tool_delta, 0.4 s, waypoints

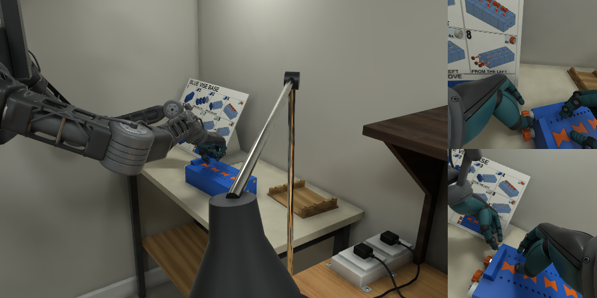R -41 508 1293, 2 95 32, 79 -21 58, 20, tips 15 29 124, 23 64 125, 6 64 125, -10 40 66. L -51 538 1386, 25 74 -63, -75 -27 -61, 19, tips 17 -22 125, 15 -68 125, 6 -43 74, -10 -41 66. Base. Camera 595, 0 34 94, 100 0 0

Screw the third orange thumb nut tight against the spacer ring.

R500499501500500500501t500500500i500500500m500501500r500500499 L499518501500499500495t497496499i500501500m500500500r501500499 B500500500
